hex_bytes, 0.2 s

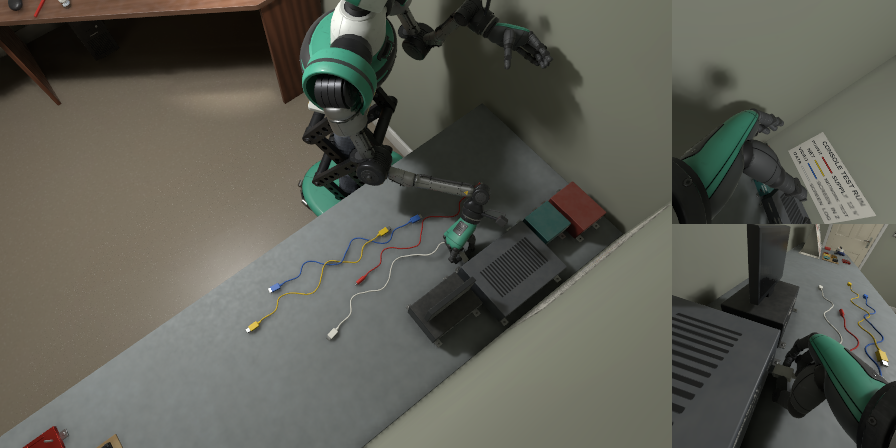R 318 1442 470, 21 91 -37, -83 -3 -56, 6, tips 18 32 107, 19 61 109, 6 45 62, -10 43 56, -22 42 51. L 452 1029 879, 20 12 -97, -97 -11 -22, 96, tips 15 12 123, 21 -106 124, 4 -106 125, -13 -107 122, -28 -104 102. Base. Camera 1465, -5 92 38, 100 6 0

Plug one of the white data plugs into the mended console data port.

80F80F819800800800FFF800800800800800800800800800800800800800800800800800800800800800000800800800800800800800800800800800800800800800800800800
